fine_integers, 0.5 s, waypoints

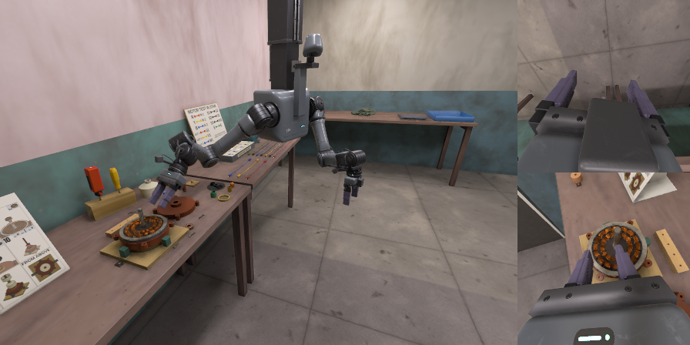R 78 -816 953, 16 -75 -64, -97 -24 3, 42. L 462 -44 796, 0 0 -100, 7 -100 0, 94. Base. Camera 884 -1095 1374, -66 65 -38, 71 70 -3
7752,-81586,95324,19266,-14857,8744,4207,46185,-4364,79610,31397,1078,64,9400,0,0,0

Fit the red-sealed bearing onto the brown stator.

8923,-77277,90316,21424,-15851,6571,4205,46196,-4432,79592,31389,1077,62,9400,-1,-2,-21
